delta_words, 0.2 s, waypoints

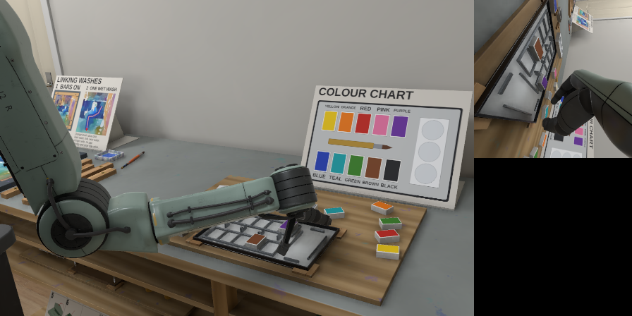R 136 457 877, 64 62 46, -57 -2 82, 22, tips 19 28 149, 20 85 150, 8 53 87, -13 48 80. Camera 1348, -3 33 94, 100 8 0

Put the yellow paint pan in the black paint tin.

R right 23 near 15 cw 10 tipright 1 open 1t500500500i500500500m499500502r500500500
